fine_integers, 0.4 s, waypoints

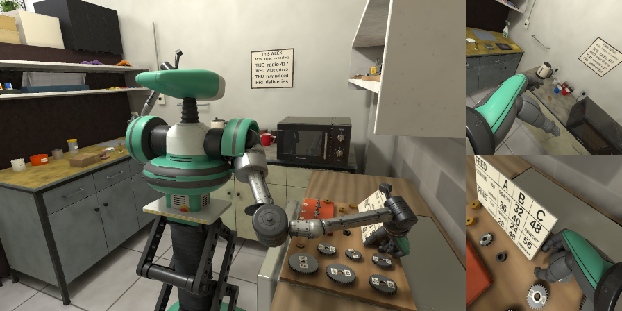R 51 -644 891, 31 54 -79, 45 -81 -38, 27, tips 15 18 124, 15 77 126, 6 43 74, -10 40 66, -21 39 59. L 470 211 1399, 73 -55 -41, -59 -81 4, 96, tips 15 12 123, 21 -106 124, 4 -106 125, -13 -107 122, -28 -104 102. Base. Camera -761 -505 1409, 88 38 -28, 38 -92 -3
5082,-64358,89133,-25286,-5047,-5838,2723,1532,1803,12434,1515,7719,12560,600,4332,7441,-990,4014,6588,-2103,3924,5940,46966,21077,139873,22610,-7044,14408,9600,1504,1198,12309,2111,-10566,12423,397,-10620,12530,-1256,-10687,12155,-2815,-10438,10222,0,0,0

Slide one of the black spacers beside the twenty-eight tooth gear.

4055,-61015,88908,-25206,-5008,-5800,2754,1540,1789,12435,1453,7749,12608,572,4332,7376,-993,4012,6591,-2073,3928,5951,46945,21024,139898,22608,-7051,14409,9600,1503,1198,12309,2112,-10566,12423,397,-10620,12530,-1256,-10687,12155,-2815,-10438,10222,-7,-2,2
